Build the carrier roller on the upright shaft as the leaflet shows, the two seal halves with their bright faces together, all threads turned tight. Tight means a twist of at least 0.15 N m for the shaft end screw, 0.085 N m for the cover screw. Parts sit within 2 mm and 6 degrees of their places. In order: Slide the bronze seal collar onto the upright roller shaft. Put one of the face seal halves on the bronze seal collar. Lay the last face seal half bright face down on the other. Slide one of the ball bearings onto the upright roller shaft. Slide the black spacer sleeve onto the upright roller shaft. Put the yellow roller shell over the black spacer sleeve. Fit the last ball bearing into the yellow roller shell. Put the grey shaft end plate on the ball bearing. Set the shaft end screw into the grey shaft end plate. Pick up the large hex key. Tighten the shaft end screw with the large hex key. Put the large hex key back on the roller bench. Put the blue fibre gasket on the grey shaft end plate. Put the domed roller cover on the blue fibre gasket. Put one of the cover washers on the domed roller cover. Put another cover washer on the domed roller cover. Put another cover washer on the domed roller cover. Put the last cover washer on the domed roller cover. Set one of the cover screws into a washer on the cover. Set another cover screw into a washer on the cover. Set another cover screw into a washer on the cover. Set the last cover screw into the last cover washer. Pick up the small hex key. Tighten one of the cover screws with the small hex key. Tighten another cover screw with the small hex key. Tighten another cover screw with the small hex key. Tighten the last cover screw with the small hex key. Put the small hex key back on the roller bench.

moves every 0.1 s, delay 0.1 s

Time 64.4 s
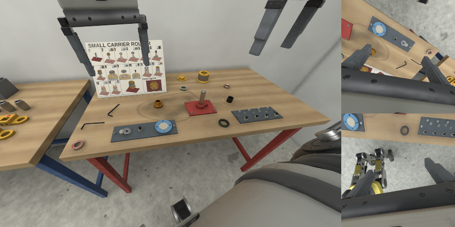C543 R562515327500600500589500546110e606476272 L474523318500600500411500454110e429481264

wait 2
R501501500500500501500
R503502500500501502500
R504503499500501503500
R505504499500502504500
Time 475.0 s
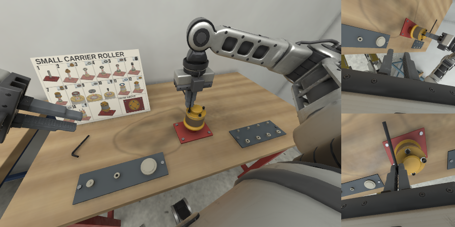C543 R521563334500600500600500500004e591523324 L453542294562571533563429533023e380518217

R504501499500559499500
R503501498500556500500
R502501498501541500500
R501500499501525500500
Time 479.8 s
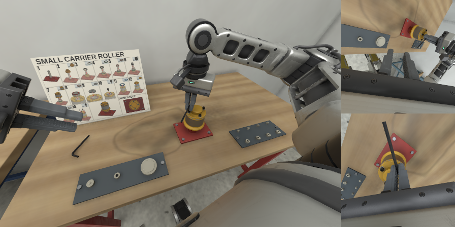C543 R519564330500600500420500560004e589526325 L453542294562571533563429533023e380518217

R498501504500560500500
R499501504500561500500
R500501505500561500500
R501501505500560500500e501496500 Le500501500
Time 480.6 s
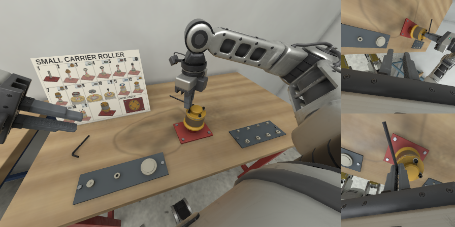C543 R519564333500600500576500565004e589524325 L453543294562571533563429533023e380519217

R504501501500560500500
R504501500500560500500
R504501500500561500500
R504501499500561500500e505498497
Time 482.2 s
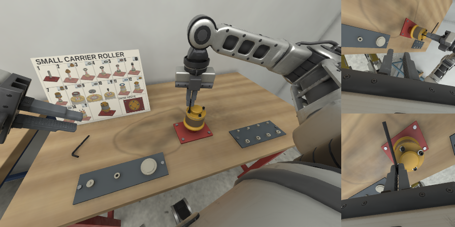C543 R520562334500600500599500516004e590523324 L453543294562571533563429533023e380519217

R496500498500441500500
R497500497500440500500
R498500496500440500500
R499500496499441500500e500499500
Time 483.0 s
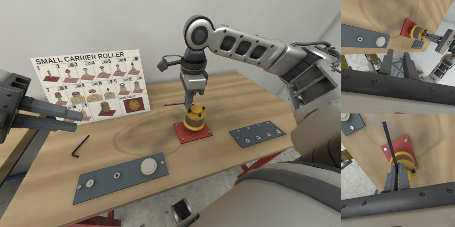C543 R519562331500600500465500594004e588525325 L453543294562571533563429533023e380519217

R503500497500441500500
R504500498500440500500e504501499
R504500498500440500500e505499497
R504500499500441500500
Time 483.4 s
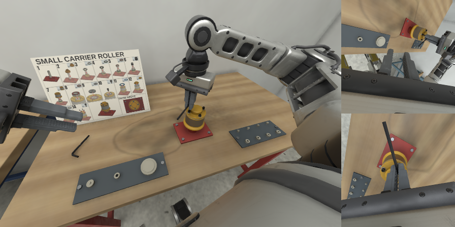C543 R520562330500600500406500533004e590526325 L453542294562571533563429533023e380518217

R504500500500441500500
R504500502499440500500
R504500502499440500500
R503500503500441500500
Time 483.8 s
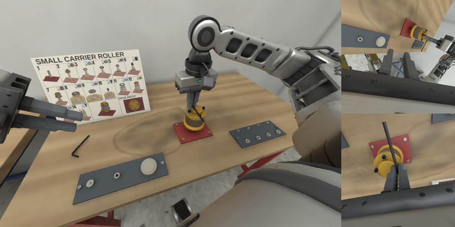C543 R522562330500600500415500448004e591527324 L453543294562571533563429533023e380519217

R503500503500445500500e502499499
R502501502500465500500
R500503501
R500504500500500500500
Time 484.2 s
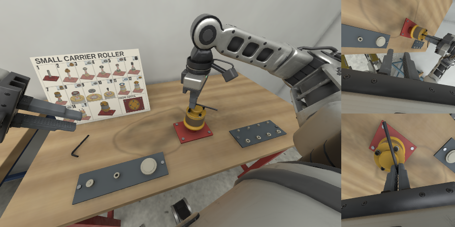C544 R523562331500600500462500408004e592527323 L453542294562571533563429533023e380518217

R500504499500505500500
R500504499500514500500
R499503499500521500500
R499501499500516500500
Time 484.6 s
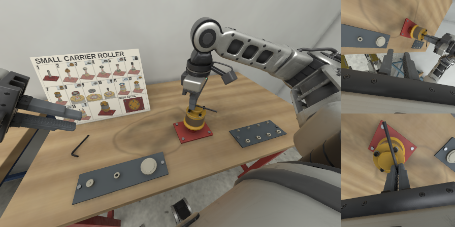C543 R523563330500600500449500414004e592527323 L453542294562571533563429533023e380518217

hold
hold
R499501499500525500500
R497501498500550500500
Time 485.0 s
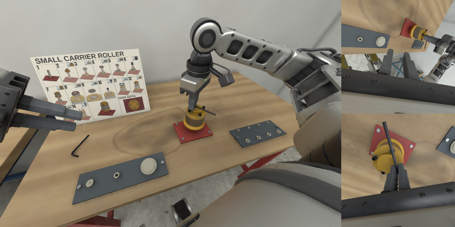C543 R522563330500600500438500421004e592527323 L453542294562571533563429533023e380518217

R496501498500560500500
R496501499500560500500e497496502
R496501500500560500500e496494502
R496501501500561500500
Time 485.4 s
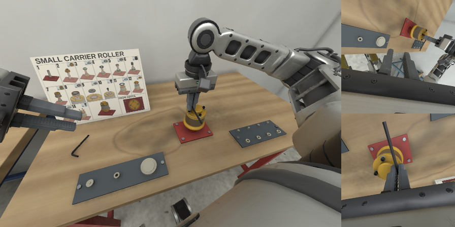C543 R521564329500600500400500497004e590526324 L453542294562571533563429533023e380518217

R496501502500561500500
R496501503500561500500
R497501503500561500500
R498501504500560500500
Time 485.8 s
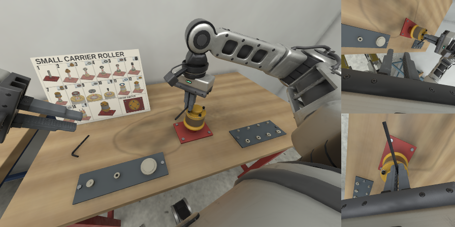C543 R519564330500600500436500577004e589526325 L453542294562571533563429533023e380518217

R499501504500560500500e499497501
R500501504500561500500e500496500
R501501504500561500500e501498500
R502501504500560500500e501499498
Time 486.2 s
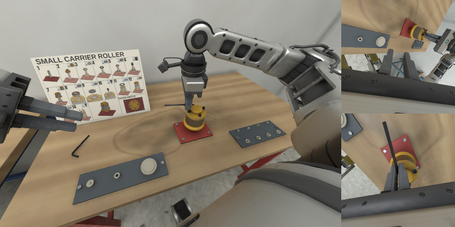C543 R519564332500600500520500598004e589526325 L453543294562571533563429533023e380519217

R502501504500560500500e501499499
R503501503500561500500e503498498
R504501502500561500500
R504501501500561500500
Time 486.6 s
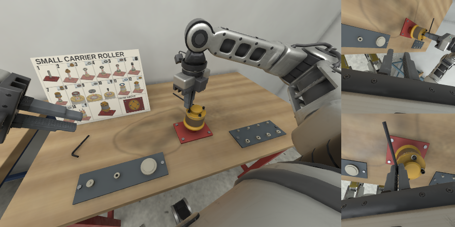C543 R520564333500600500589500546004e590525325 L453542294562571533563429533023e380518217

R504501500500560500500
R504501499500560500500
R504501498500561500500e504498497
R504501498500558500500e504496497
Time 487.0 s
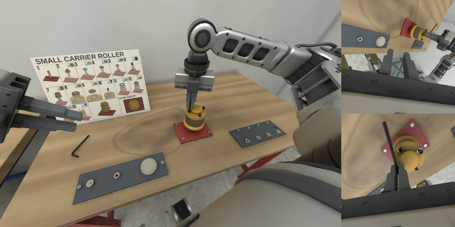C543 R521564333500600500591500459004e591524324 L453542294562571533563429533023e380519217

R502501498500543500500e503497498
R501500499500525500500
R500497500500510500500
R500494500500498500500
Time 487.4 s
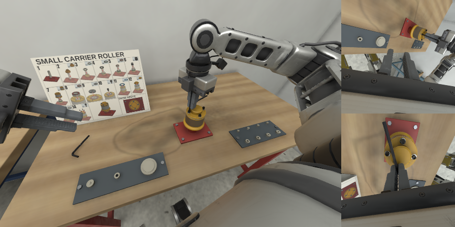C543 R522564333500600500557500418004e592524323 L453543294562571533563429533023e380519217

R498494501500475500500
R497498502500453500500
R496500503500443500500
R496500502500441500500
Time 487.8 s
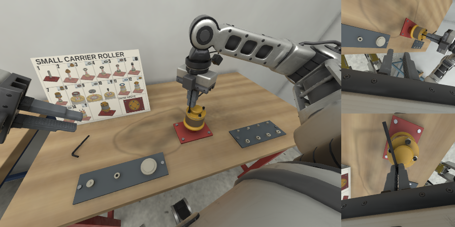C543 R522562333500600500588500452004e591524324 L453543294562571533563429533023e380519217

R496500500500440500500e496499502
R496500499500440500500e496498502
R496500499500440500500
R496500498499441500500
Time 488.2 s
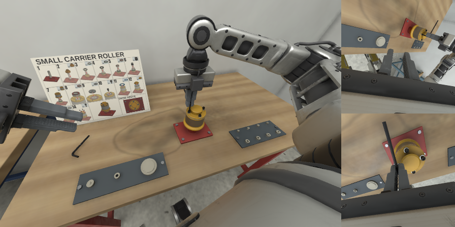C543 R520562333500600500593500537004e589524325 L453543294562571533563429533023e380519217

R497500497499441500500
R498500496500440500500
R499500496500440500500e500501501
R499500496500441500500e500500500
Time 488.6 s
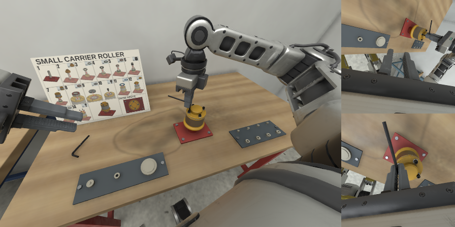C543 R519562332500600500530500595004e588526325 L453543294562571533563429533023e380518217

R500500496500441500500e501501500
R501500496500440500500e502501499
R502500496500440500500
R503500496500441500500
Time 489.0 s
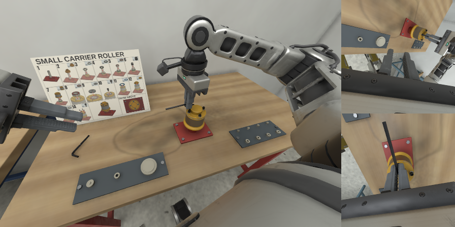C543 R519562330500600500446500584004e588526325 L453543294562571533563429533023e380519217

R504500498499441500500
R504500499499440500500
R504500499500440500500
R504500500500441500500e504499498
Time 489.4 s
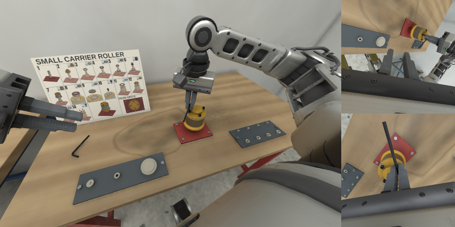C543 R520562329500600500401500512004e589528325 L453543294562571533563429533023e380519217

R504500501500441500500
R504500502500441501500
R504500503500440500500
R503500503500444500500
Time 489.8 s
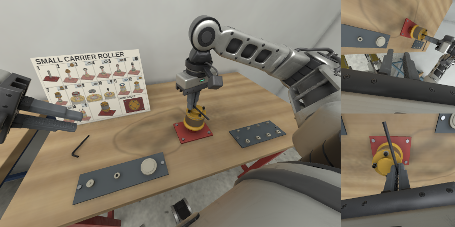C543 R522562330500600500427500431004e591528324 L453542294562571533563429533023e380519217

R501501502500465500500
R500503501
R500504500500500500500
R500504500500505500500
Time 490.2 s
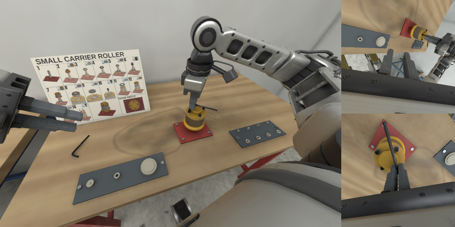C543 R523563331500600500462500408004e591529323 L453542294562571533563429533023e380519217

R500503499500514500500
R499502499500521500500
R499501499500516500500
R500501500
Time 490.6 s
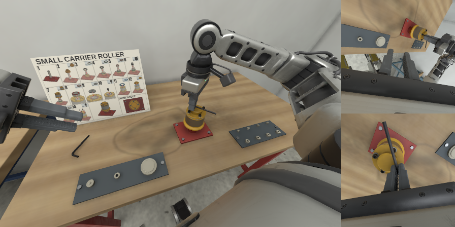C543 R522564330500600500443500418004e591529324 L453542294562571533563429533023e380519217

hold
hold
R499501499500525500500e501497500
R497501498500550500500
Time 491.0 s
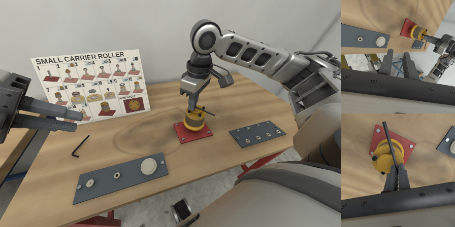C543 R522564330500600500438500421004e592528323 L453542294562571533563429533023e380519217

R496501498500560499500
R496501499500560500500
R496501500500561500500e496496502
R496501501500561500500e496496502
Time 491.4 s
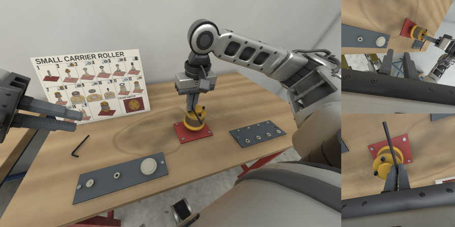C543 R521564329500600500400500497004e590527324 L453542294562571533563429533023e380518217

R496501502500560500500e497497502
R496501503500560500500
R497501503500561500500
R498501504500561500500
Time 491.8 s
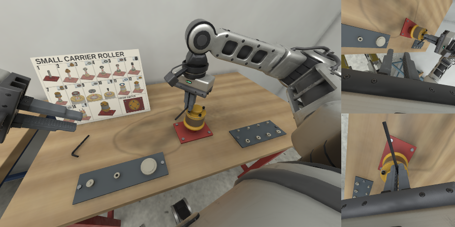C543 R519564330500600500435500576004e589527325 L453542294562571533563429533023e380518217

R499501504500561500500
R500501504500560499500
R501501504500560499500e500495501
R502501504500561500500
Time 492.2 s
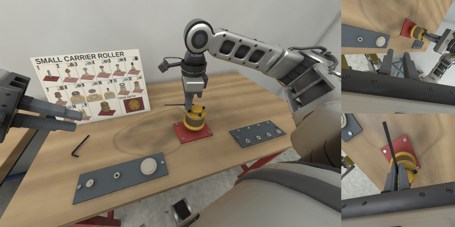C543 R518564332500600500519500598004e588526325 L453542294562571533563429533023e380518217

R503501504500561500500
R503501503500560500500
R504501502500560500500
R504501501500561500500
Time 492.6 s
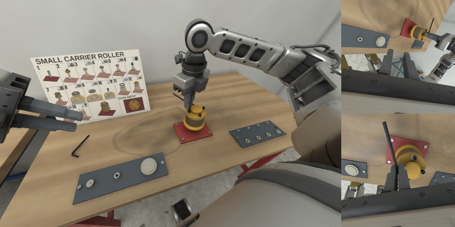C543 R520564333500600500589500546004e590526325 L453542294562571533563429533023e380519217

R504501500500561500500e504498498
R504501499500560499500e504497498
R504501498500560500500e504498497
R504501498500558500500e504498497
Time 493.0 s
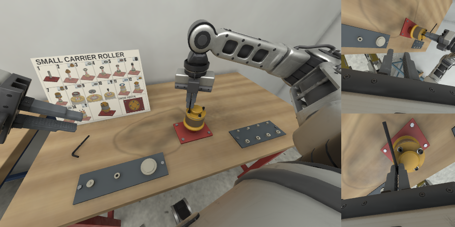C543 R521565333500600500592500460004e591526324 L453543294562571533563429533023e380519217

R502501498500543500500 Le500504501
R501500499500525500500
R500497499500511500500
R500494500500498500500
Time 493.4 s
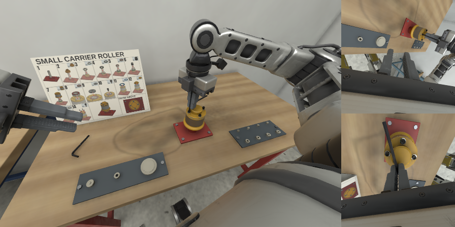C544 R522564333500600500557500418004e592525323 L453542294562571533563429533023e380519217

R498494501500475500500e498495501
R497498503500453500500
R496500503500442500500
R496500502500441500500
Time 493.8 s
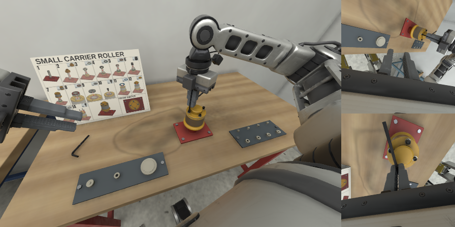C543 R522562333500600500588500452004e591524324 L453542294562571533563429533023e380519217

R496500500500441500500
R496500499500440500500
R496500498500440500500e497500503
R496500498500441500500e497499502
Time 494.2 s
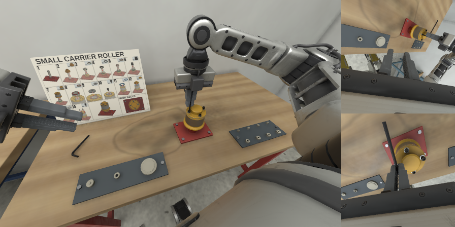C543 R520562333500600500593500537004e589525325 L453542294562571533563429533023e380519217

R497500497500441500500e497499502
R498500497500440500500
R499500496500440500500
R499500496500441500500
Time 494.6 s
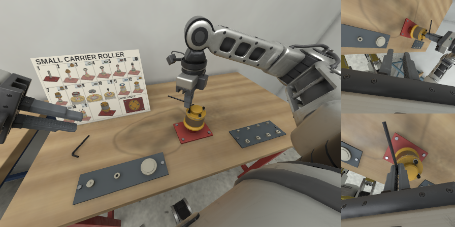C543 R519563332500600500530500595004e588526325 L453543294562571533563429533023e380519217

R500500496500441500500
R501500496500440500500
R502500496500440500500e502499499
R503500497500441500500e504498498
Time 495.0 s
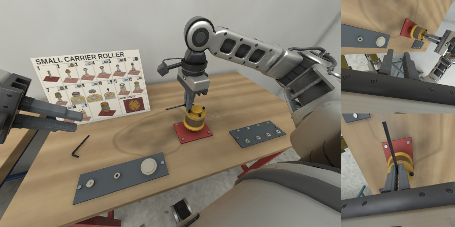C543 R519563330500600500446500584004e588527325 L453543294562571533563429533023e380519217

R504500497500441500500
R504500498500440500500
R504500499500440500500
R505500500500441500500
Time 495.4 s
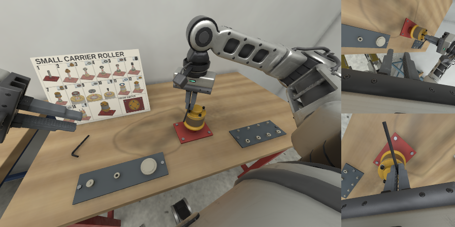C543 R520562329500600500401500512004e590528324 L453542294562571533563429533023e380519217

R505500501500441500500
R504499502500440500500e503499498
R503500503500440500500e503499498
R502500504500445500500
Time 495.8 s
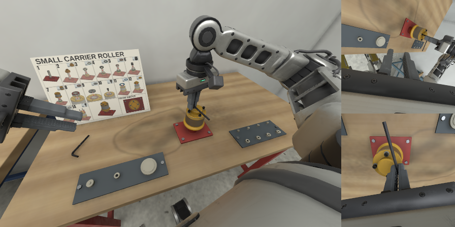C543 R522562330500600500428500431004e591528324 L453542294562571533563429533023e380519217

R501502503500466500500
R500503501500488500500
R500504500500500500500
R500504499500505500500
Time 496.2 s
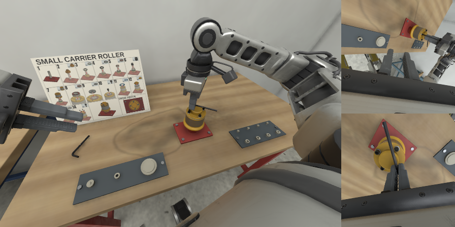C543 R523564331500600500462500408004e591529323 L453543294562571533563429533023e380519217

R500503499500514500500
R499503499500521500500
R499501499500516500500
hold
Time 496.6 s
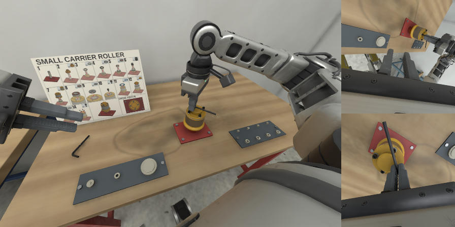C543 R522564330500600500443500418004e591530323 L453543294562571533563429533023e380519217

R500501500
hold
R500501500500503500500
R499501499500522500500
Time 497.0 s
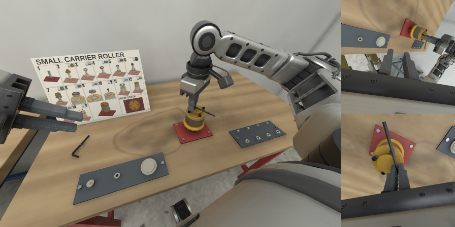C543 R522564330500600500441500420004e591530323 L453543294562571533563429533023e380519217

R498501498500543500500
R497501498500553500500e496498502
R496501499500555500500
R496501500500555500500
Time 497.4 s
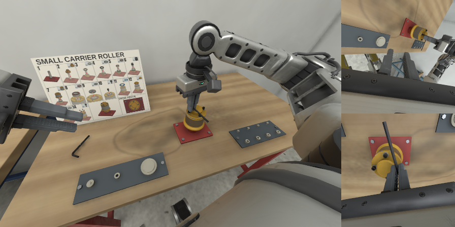C543 R521564329500600500405500469004e590529324 L453542294562571533563429533023e380519217

R496501500500555500500e496496502
R496501501500555500500
R496501502500555500500
R497501503500555500500
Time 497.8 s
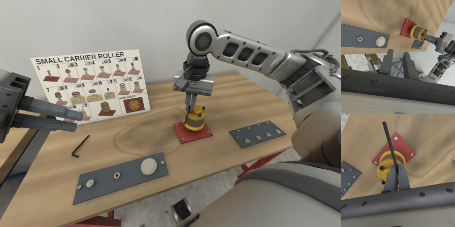C543 R520564330500600500412500548004e589528325 L453543294562571533563429533023e380519217

R497501503500555500500
R498501504500555500500
R499501504500555500500e500497500 Le500501500
R500501504500555500500e500496500
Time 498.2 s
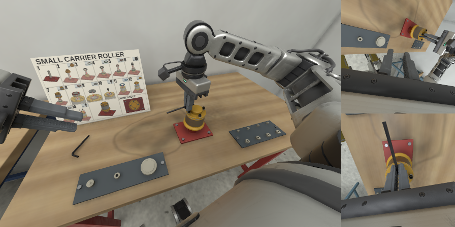C543 R519564331500600500474500597004e588528325 L453543294562571533563429533023e380519217

R500501504500554500500e500496500
R501501504500554500500
R502501504500555500500
R503501503500555500500
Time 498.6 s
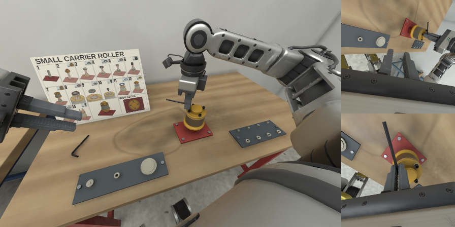C543 R519564333500600500552500585004e588526325 L453542294562571533563429533023e380519217

R503501502500555500500
R504501502500555500500
R504501501500551500500
R502501500500532500500
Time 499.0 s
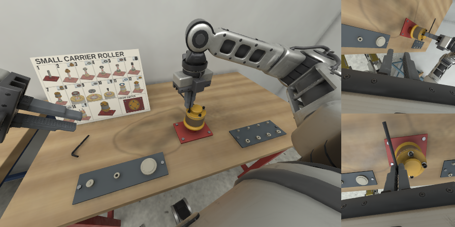C543 R520564334500600500598500521004e590526324 L453542294562571533563429533023e380519217

R501501500500512500500
hold
hold
R501501500500510500507
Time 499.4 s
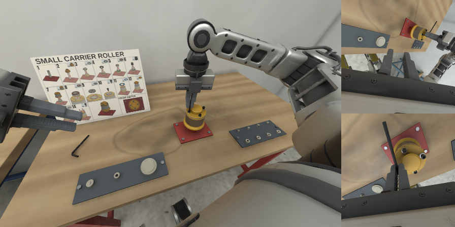C543 R521564334500600500600500502004e590527324 L453542294562571533563429533023e380519217

R502501500500521500500
R502501499500525500500e502496499
R502501499500525500500
R502501499500523500500
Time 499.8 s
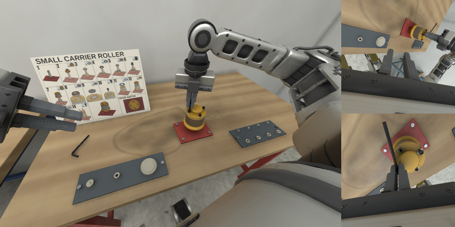C543 R521564334500600500596500473005e591526324 L453542294562571533563429533023e380519217

R501501499500520500500
R501501499500519500500
R501501499500518500500
R501501499500511500500
